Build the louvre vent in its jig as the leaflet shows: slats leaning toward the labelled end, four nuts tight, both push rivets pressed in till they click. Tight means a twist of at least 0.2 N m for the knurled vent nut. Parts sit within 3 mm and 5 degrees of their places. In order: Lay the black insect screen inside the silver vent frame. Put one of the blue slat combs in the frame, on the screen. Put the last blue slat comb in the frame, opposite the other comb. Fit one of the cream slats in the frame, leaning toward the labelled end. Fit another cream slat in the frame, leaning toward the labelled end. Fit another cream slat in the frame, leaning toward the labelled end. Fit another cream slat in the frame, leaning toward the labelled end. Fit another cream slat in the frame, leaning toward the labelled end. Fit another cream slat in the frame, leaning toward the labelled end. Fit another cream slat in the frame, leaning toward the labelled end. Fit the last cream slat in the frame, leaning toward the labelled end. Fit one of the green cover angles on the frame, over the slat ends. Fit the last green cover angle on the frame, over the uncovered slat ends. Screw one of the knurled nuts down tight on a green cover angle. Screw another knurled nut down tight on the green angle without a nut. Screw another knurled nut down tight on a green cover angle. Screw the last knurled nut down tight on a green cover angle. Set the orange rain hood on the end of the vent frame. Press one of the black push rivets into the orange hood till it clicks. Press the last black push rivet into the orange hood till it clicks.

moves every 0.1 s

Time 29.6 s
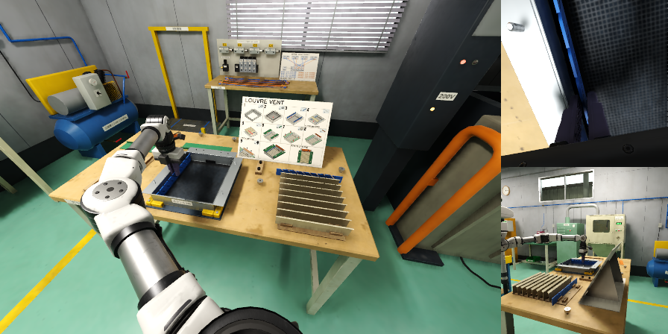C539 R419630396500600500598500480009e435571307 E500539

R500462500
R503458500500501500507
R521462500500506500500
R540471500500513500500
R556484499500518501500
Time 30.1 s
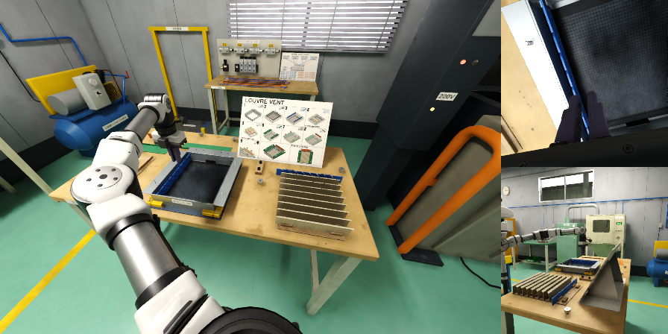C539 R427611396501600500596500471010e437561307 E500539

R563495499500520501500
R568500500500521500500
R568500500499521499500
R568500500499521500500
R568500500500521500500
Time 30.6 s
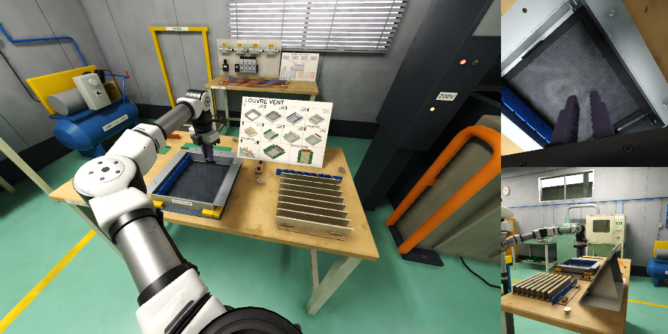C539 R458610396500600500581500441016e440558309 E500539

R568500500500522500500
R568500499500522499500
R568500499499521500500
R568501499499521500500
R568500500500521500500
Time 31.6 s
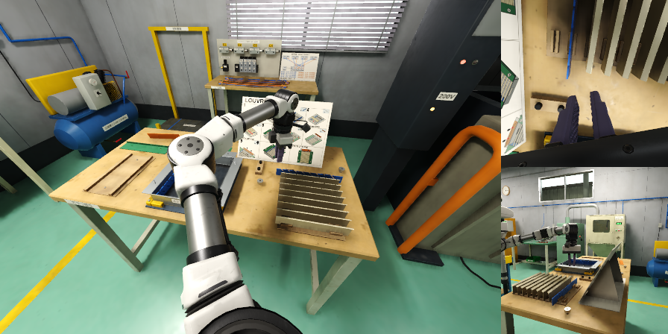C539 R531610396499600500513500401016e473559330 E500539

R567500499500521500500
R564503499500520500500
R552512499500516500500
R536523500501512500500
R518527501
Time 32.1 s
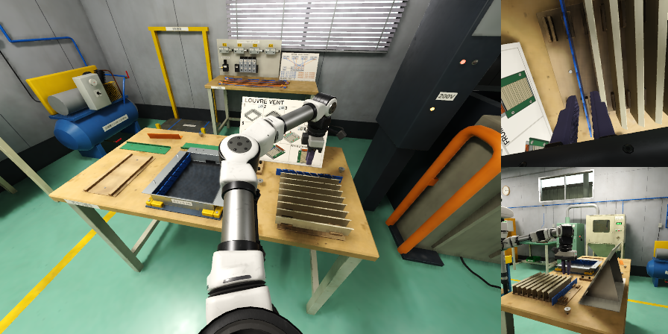C539 R560615396499600499482499402016e495563335 E500539

R506524501
R500514500500500499500
hold
R500500500
hold
hold
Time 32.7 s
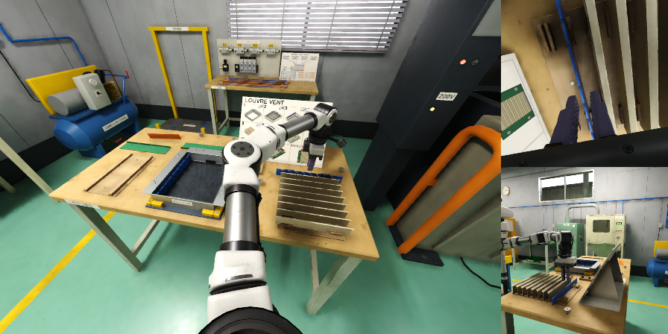C539 R562621396500600500480500402016e496566336 E500539

R502509502
R503518504
R503522504
R502518503
R501515501
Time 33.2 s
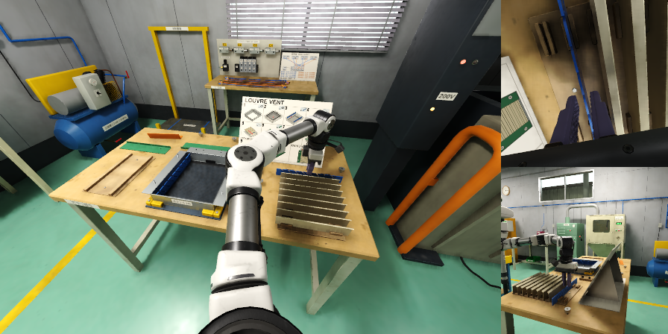C539 R563628397500600500480500402016e497570336 E500539

R500513500
R500509500
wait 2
R500500500500500500484
R500500500
hold
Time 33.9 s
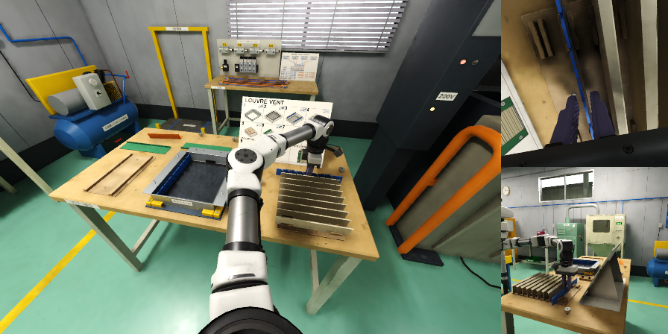C539 R563632398500600500480500402016e497572336 E500539

hold
hold
hold
hold
hold
R500485500
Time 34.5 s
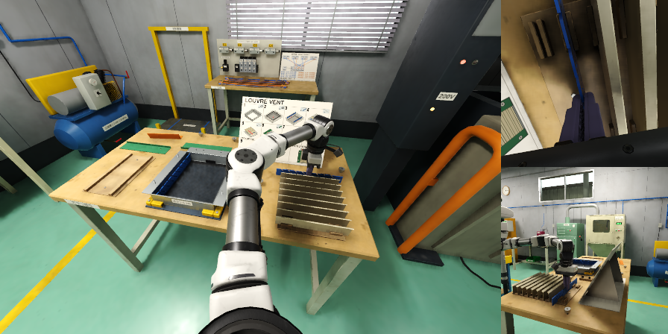C539 R563632398500600499480499402003e497572336 E500539

R500469500
R500451500
R495444499500498500500
R478450497500489500500
R458465494500480501500
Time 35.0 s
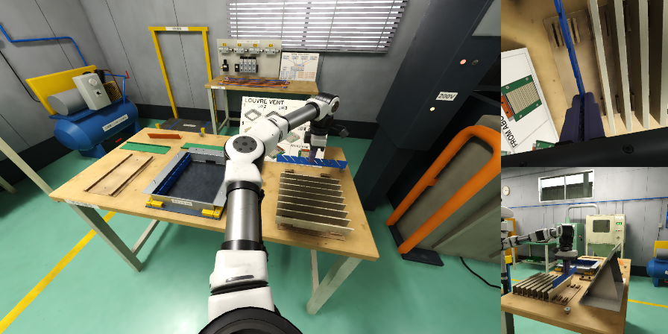C539 R561612397500600500483500402003e496561335 E500539

R441483493499472501500
R433495492499468501500
R428501492498466501500
R428501491498465501500
R428500491498465501500
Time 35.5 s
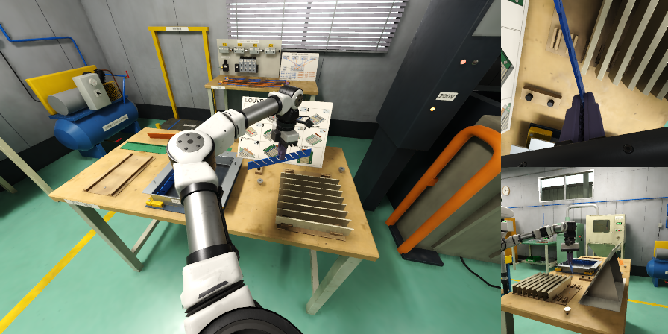C539 R530606393498600498535499406003e468556327 E500539

R428500491499465502500
R428501492499466502500
R429501491499466501500
R432500491499467501500
R436500492499469501500
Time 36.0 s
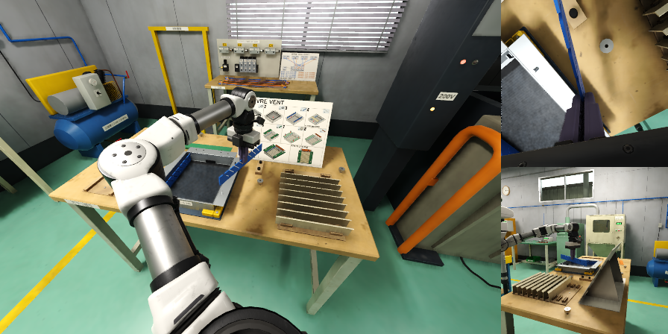C539 R490607388498600495586499450003e446553313 E500539

R447501494499474501500
R458504495499480501500
R473511497499488501500
R486517498500493501500
R495513500
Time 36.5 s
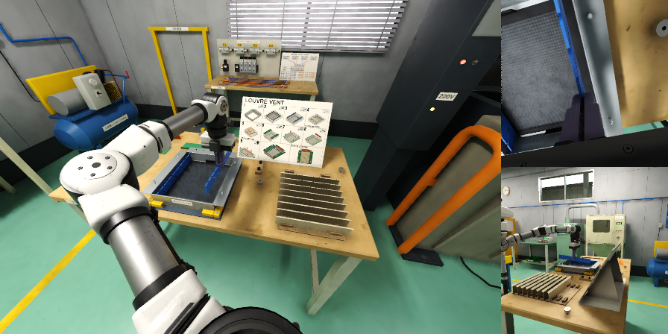C539 R471611386498600493598500479003e438554306 E500539

hold
R500499500
hold
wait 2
R500508500499500499500
R500517500
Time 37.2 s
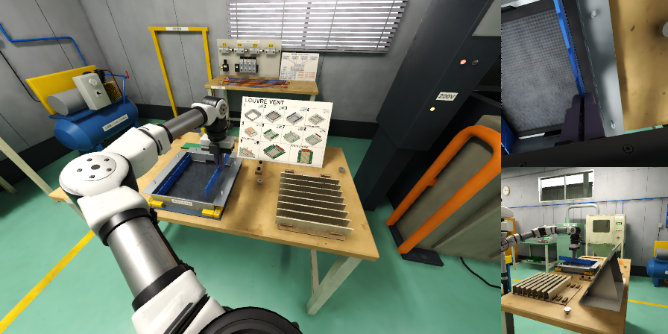C539 R470614386498600493598500480003e438556306 E500539

R500519502
R501514503
R501509502502500500500
R500507501504500499500
R500508500504500499500
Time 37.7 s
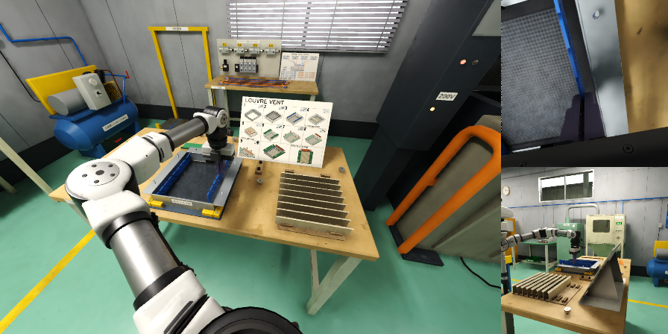C539 R470621386499600495598500480003e437559306 E500539

R500510500503500499500
R500513500
R499516500501500500500
R500517500501500500500
R500517500
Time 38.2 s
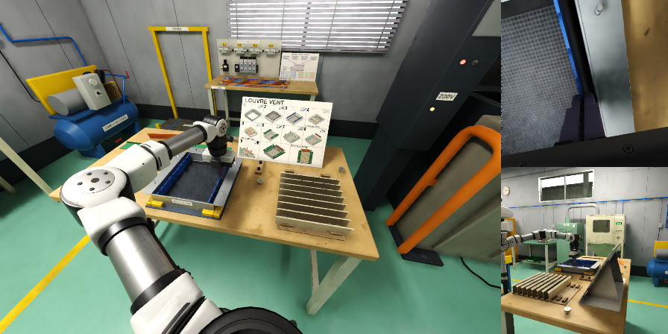C539 R470628386500600499598500480003e434563305 E500539

R500510500
hold
R500501500
hold
R500500500
hold
hold
hold
R500499500
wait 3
R500499500500500500510
R500500500500500500507
hold
hold
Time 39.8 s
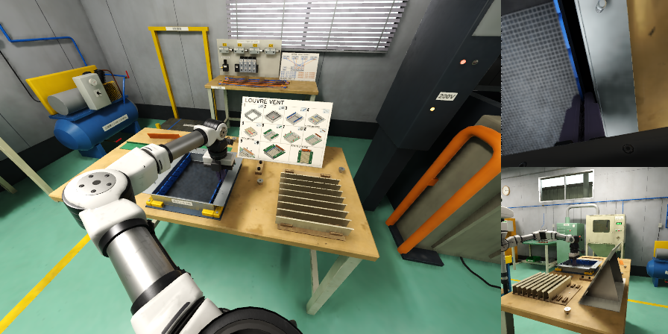C539 R470631386500600499598500480003e434564305 E500539

hold
hold
hold
hold
R500488500
R500475500
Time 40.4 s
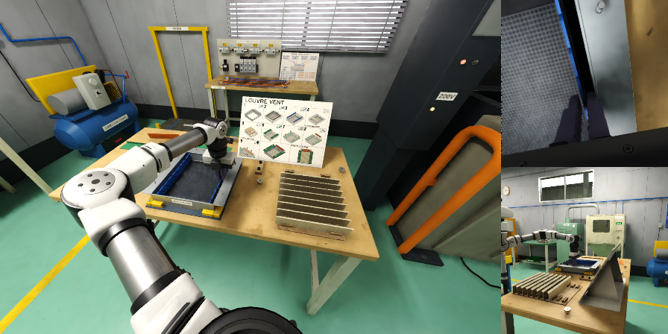C539 R470627386500600499598500480009e434563305 E500539

R500462500
R504458499500502500509
R522463499502509501500
R543475498504518503500
R560489498505525504500
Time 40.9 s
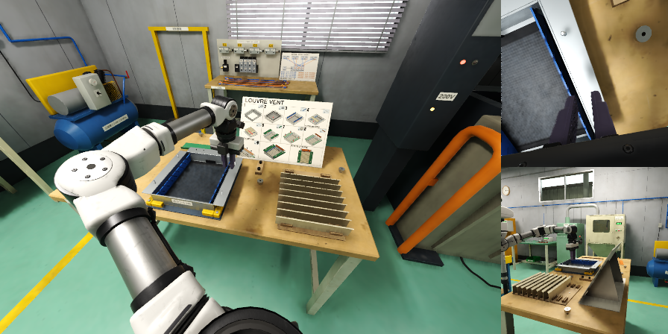C539 R482611386498600503593503463018e438554305 E500539

R566498498506528504500
R569502498506529504500
R570503498507529504500
R571502497507529504500
R570502497507529504500
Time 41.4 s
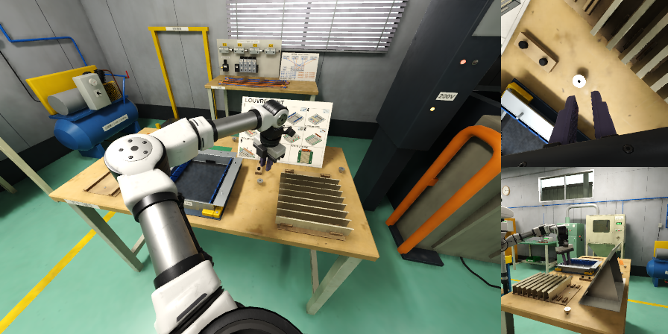C539 R518611385495598517562516423018e451552316 E500539

R570502497506529504500
R570503498506529504500
R571503498507529504500
R571502497507529504500
R569501497507528503500
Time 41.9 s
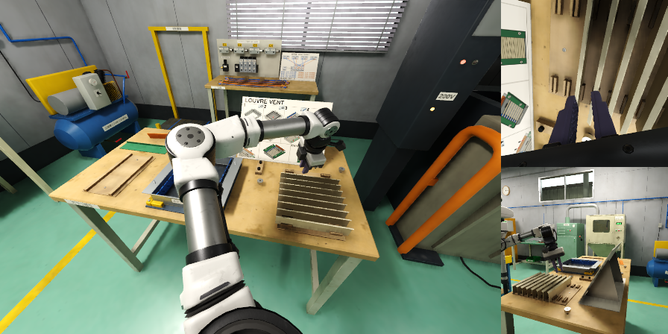C539 R555613384500596529514529405018e471552327 E500539

R565502497506526503500
R556504498505523503500
R544507498504518503500
R527514499503511501500
R512519499502505500500
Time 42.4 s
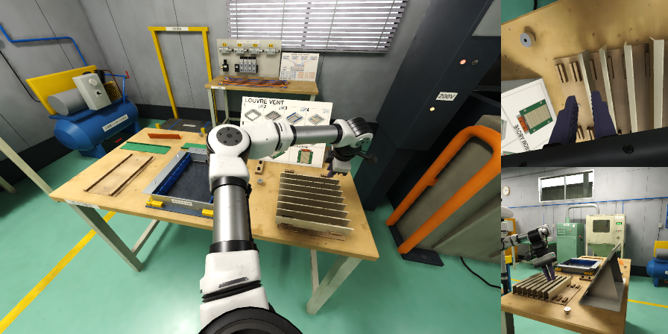C539 R577616383506594535483535408018e489555332 E500539

R503514500
R501505500
hold
hold
R501508504499500500500
R502516507498500500500
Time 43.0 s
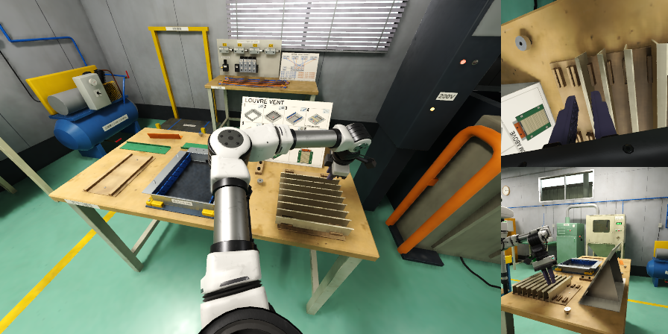C539 R578620384506593535482536408018e490558333 E500539

R502519507
R501515506
R501513505500500500500
R501512505
hold
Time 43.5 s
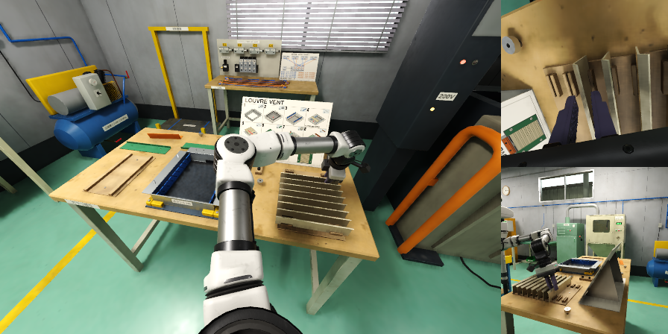C539 R579629387506594534482534408018e492562335 E500539

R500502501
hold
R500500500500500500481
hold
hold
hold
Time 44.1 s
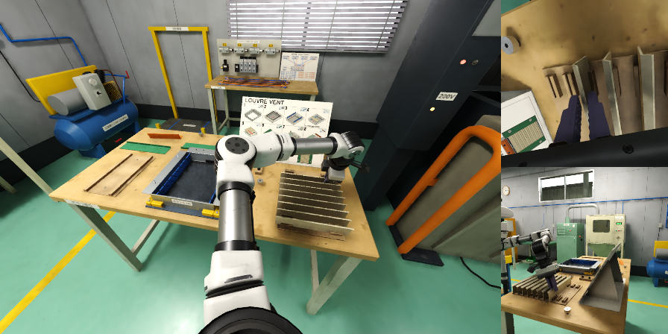C539 R579629387506594534482534408006e492563335 E500539

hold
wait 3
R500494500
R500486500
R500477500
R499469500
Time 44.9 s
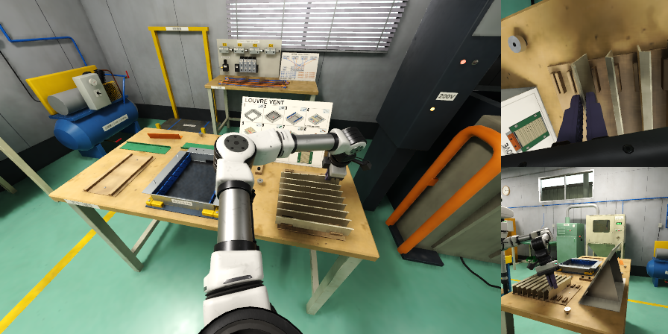C539 R579624387506594534482534408007e492560334 E500539

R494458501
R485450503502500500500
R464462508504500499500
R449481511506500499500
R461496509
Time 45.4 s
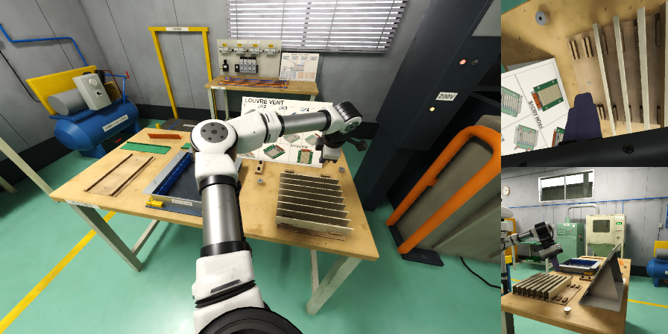C539 R568606389507592537482538409000e480551329 E500539

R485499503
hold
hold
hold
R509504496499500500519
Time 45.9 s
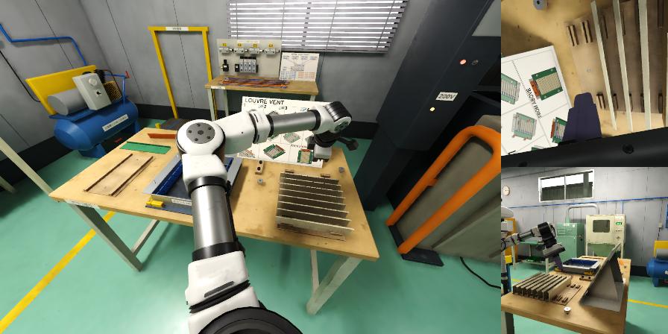C539 R562606390507592540482540410000e476551328 E500539

R519509491
R528514487498500500500
R531516486497500501500
R528519487
R521520490498500500500
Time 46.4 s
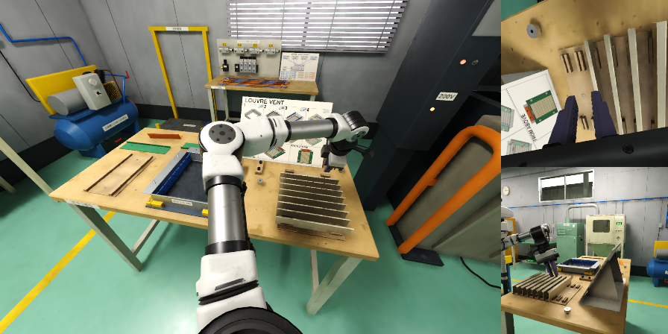C539 R574613384506593536481537409019e487553331 E500539

R512520495
R505517498
R501510500
hold
hold
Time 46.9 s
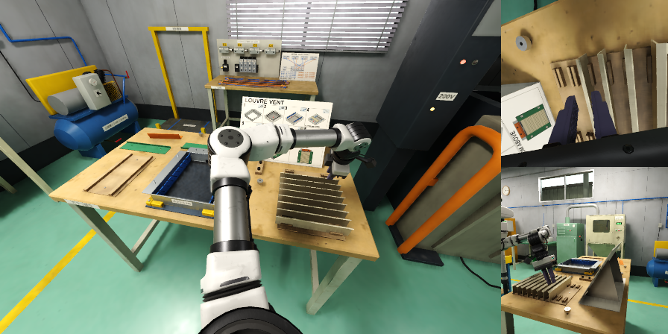C539 R578619383507593535482536408019e489557333 E500539

hold
R501509503
R502517506
R502519507
R502515506
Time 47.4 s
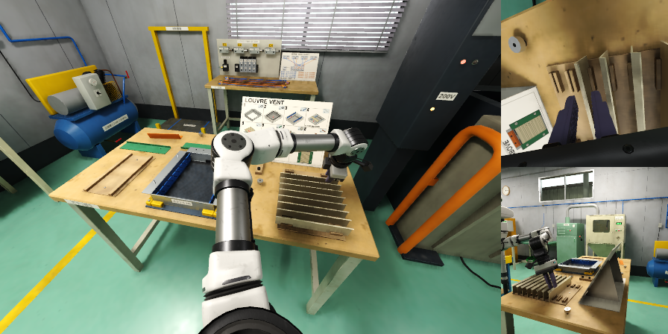C539 R578625385507593535482536408019e490560334 E500539

R501513505
R500513505
R500508503
hold
hold
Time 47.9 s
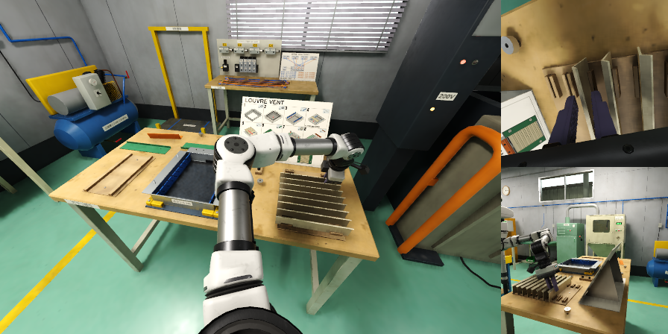C539 R578630387507593535482536408019e491562335 E500539

R500500500499500501481
hold
R500500500500500500500
hold
hold
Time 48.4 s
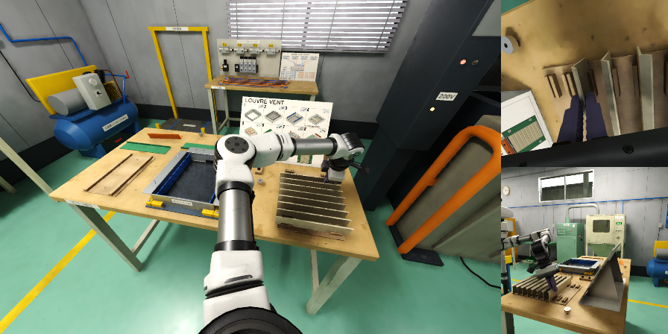C539 R578630387506594535481535408006e492562335 E500539

hold
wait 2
R500493500
R500486500
R500477500
R499469500
